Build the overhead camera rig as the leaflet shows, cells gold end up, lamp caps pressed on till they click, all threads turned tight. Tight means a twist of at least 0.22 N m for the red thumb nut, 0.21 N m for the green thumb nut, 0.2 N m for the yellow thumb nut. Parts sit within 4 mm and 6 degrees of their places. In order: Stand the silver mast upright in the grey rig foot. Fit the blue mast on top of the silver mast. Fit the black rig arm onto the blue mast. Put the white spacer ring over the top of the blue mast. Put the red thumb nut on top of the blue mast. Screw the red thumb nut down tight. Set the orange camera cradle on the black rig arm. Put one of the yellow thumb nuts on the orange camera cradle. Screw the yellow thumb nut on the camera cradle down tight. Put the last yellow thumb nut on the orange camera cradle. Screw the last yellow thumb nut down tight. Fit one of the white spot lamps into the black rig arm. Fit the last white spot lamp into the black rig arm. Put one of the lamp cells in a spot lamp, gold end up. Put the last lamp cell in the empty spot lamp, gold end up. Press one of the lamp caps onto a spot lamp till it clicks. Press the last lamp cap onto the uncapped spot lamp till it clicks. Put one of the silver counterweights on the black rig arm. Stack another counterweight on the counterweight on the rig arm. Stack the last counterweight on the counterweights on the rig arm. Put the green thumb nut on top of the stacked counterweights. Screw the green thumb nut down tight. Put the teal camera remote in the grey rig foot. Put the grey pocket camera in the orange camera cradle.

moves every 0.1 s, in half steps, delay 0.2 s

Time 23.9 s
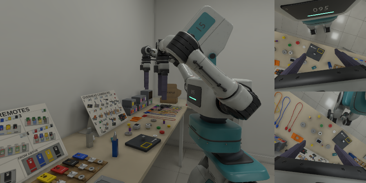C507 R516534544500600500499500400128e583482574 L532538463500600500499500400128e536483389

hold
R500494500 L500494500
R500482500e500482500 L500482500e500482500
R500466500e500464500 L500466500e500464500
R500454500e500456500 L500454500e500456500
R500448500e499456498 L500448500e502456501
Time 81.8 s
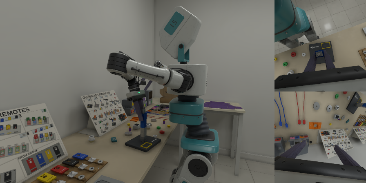C507 R511540622448581472470452418128e611524631 L508574482528594480441500419030e478495423

R453514448523472494500e425482498
R456508451525474495500e430478496
R463502457526478495500e437476493 Le502494501
R469498465526480497500e444470491
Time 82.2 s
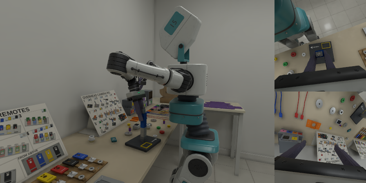C507 R499545610458587475487467407128e593522632 L508574482528594480441500419030e478495423

R473496473524482497500e455472490
R477496478521486498500e459476490
R481496482520488498500e469474491 Le500496500
R487496488515492498500e479480494
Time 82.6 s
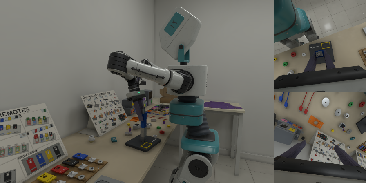C507 R492545602464592487502486401128e580516630 L508574482528594480441500420030e479494423

R490496493511494499500e483486493 Le500504500
R495498494506496500500e489488495
hold
R498498499502500501500
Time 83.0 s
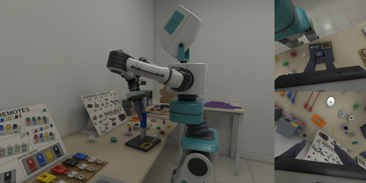C507 R488544599466594496509499400128e575512628 L508574482527594480441500419030e478494423

hold
R500500500
L500500500500500500500
hold
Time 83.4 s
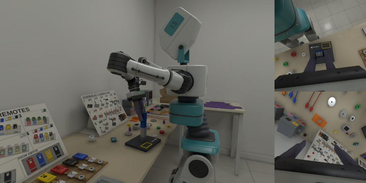C507 R488544599466594497509500400128e574511628 L508574482528594480441500419030e479495423

hold
hold
hold
L500500500500500500510
L500500500500500500508
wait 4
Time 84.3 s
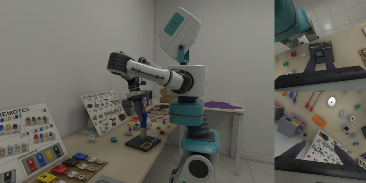C507 R488543599466594497509500400128e574511628 L508574482528594480441500419037e479495423

R503506509500504500500 L497492503
R509516526499514498500 L491472508
R513524540500528494500 L484448512
R517526547499546489500 L478424516
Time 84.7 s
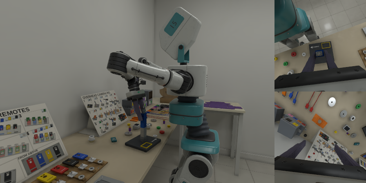C507 R489544600466594498507500400128e575511628 L508573482528594480441500419038e479495423

R520528550498558487500 L473412519e510464509
R520530552498564487500 L473410519e512458514
R520530550495564488500 L468420524503500505500
R521528548495562488500 L453440532509500513500
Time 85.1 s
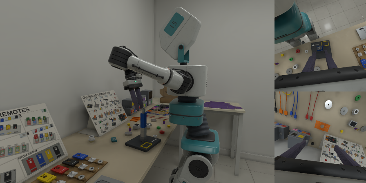C507 R493551611475597507470500405128e576512629 L502556486527594480441500419038e480489424

R521530548493562488500 L438458540513500519500
R520530546491564489500 L427470547517500526500e507480511
R520530546490564491500 L423480554520500529500e506484508
R520528544492562493500 L423486554520502529500e502492507
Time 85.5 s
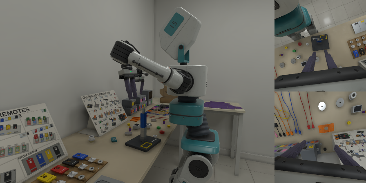C507 R498558623491599511424500435128e575513628 L489543495514598490441500419038e483482427

R520528544489562495500 L421488553520502529500e500496506
R518530543489564497500 L419488555522500530500e501498504
R516528543489558497500 L419490555522500530500e499500504
R514526542490548499500 L419492553522502530500e497504503
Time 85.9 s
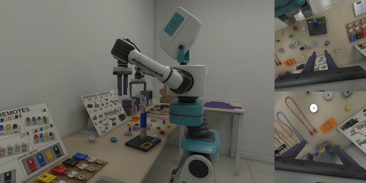C507 R502564631499600505404500472128e575515628 L474540506495600503440500420038e483480429

R512522535494534500500 L424494552521502527500e496506505
R510514522498516499500 L429494547516500524500
R503506511500504500500 L445494538512500516500
L466498523508500509500
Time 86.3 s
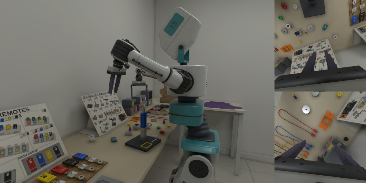C507 R505569639501600499400501504128e577517629 L456538518475595519439500420038e482481430

R500500500 L484500512
hold
hold
hold
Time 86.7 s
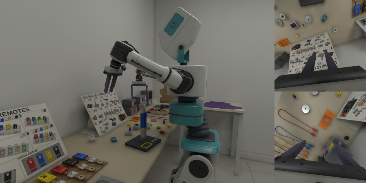C507 R505569640501600499400501505128e577518629 L450537522470593523440500420038e481482433

hold
B498500503
B490500512
B479500526
R501496496 L502496494 B467499540
